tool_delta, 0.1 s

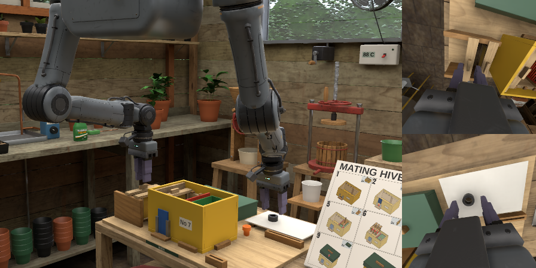R 240 466 1362, 9 99 10, 72 0 -70, 54. L -185 388 1420, 1 100 -1, 71 -1 -70, 28. Base. Camera 1338, 0 17 99, 100 -1 0

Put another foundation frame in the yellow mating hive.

R500500500 L500500509500500500500
